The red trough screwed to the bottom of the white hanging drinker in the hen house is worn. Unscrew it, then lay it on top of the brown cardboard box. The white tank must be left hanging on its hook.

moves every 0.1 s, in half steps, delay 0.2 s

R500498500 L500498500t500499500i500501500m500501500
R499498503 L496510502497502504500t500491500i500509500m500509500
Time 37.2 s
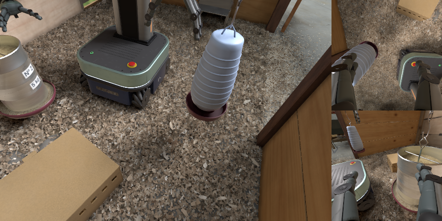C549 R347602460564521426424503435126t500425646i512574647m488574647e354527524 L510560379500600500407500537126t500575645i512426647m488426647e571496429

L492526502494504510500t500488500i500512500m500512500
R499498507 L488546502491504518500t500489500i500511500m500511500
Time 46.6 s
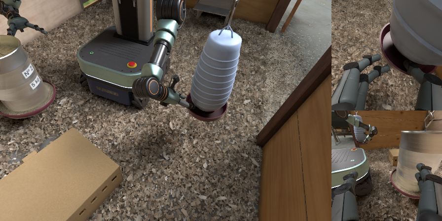C549 R340624470568519429428495430126t500425646i512574647m488574647e348552529 L530644387566565537562480425040t500547645i512479646m488501640e511571434

hold
Lt500487500
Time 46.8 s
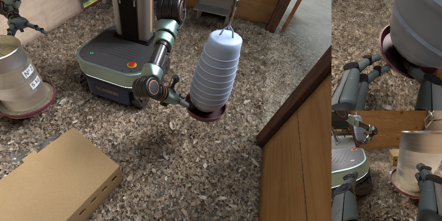C549 R340624470568519429428495430126t500425646i512574647m488574647e348552529 L530644387566565537562480425040t500547645i512479646m488501640e511571434

Lt500484501
Lt500478498
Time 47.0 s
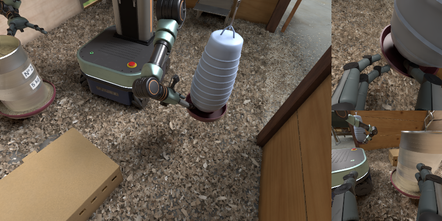C549 R340624470568519429428495430126t500425646i512574647m488574647e348552529 L530644387566565537562480425040t500547645i512479646m488501640e511571434

Lt500476494
Lt500476491
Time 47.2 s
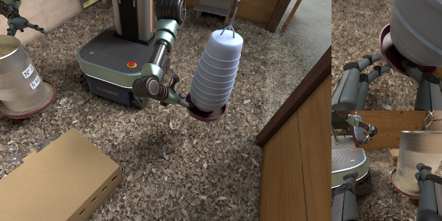C549 R340624470568519429428495430126t500425646i512574647m488574647e348552529 L530644387566565537562480425028t500535646i512479646m488501641e511571434

Lt500479491m500501499
Lt500484494m500503498
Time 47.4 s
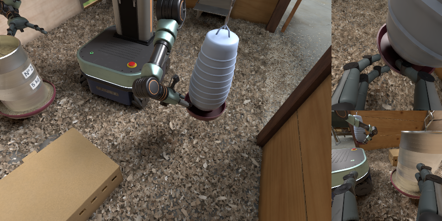C549 R340624470568519429428495430126t500425646i512574647m488574647e348552529 L530644387566565537563480425018t500524644i512479646m488500641e511571434

Lm500506496
Lm500510494
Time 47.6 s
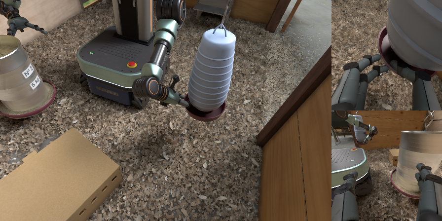C549 R340624470568519429428495430126t500425646i512574647m488574647e348552529 L530644387566565537563480425008t500513640i512479646m488497642e511571434

Lm500513493
hold
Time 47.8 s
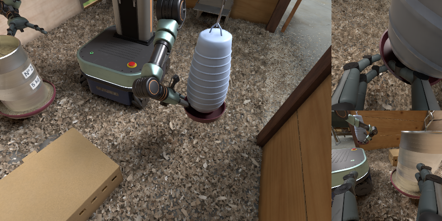C549 R340624470568519429428495430126t500425646i512574647m488574647e348552529 L530644387566565537563480425007t500511640i512479646m488496642e511571434

hold
hold
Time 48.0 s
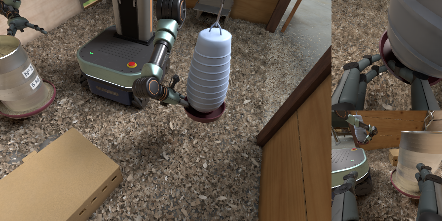C549 R340624470568519429428495430126t500425646i512574647m488574647e348552529 L530644387566565537563480425006t500511640i512479646m488496642e511571434

L504498512500516500500
L507496526500532500500
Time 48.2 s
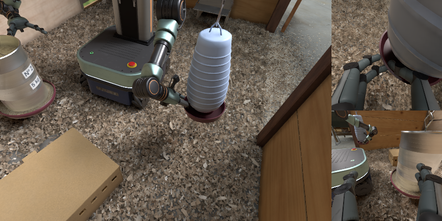C549 R340624470568519429428495430126t500425646i512574647m488574647e348552529 L530644387566565537563480425006t500511640i512479646m488496642e511571434

L510496533499538498500
L512496532499540498500
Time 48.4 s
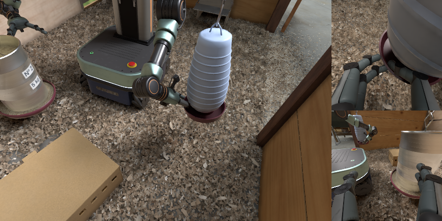C549 R340624470568519429428495430126t500425646i512574647m488574647e348552529 L530644388567565535559480422006t500511640i512479646m488496642e511571436

L514496531500540500500
L518496529500540500500
